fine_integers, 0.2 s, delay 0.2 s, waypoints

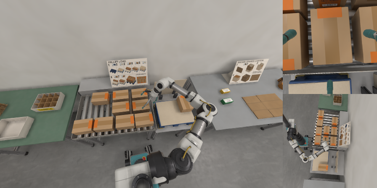R 554 -169 162, 5 40 -91, 80 -57 -20, 157, tips 0 -85 199, 74 43 200, -74 43 199. Base. Head -12 57. Camera 80 -24 1065, 53 -11 -84, -21 -98 0
55407,-16907,16172,-24926,-12212,-3283,15741,0,-8496,19912,7369,4281,19950,-7361,4276,19920,0,0,0,-2091,9931

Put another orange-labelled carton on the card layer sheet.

55641,-15167,16440,-24488,-12935,-3115,15742,0,-8492,19917,7362,4286,19956,-7371,4308,19923,12,27,1,-2084,9932
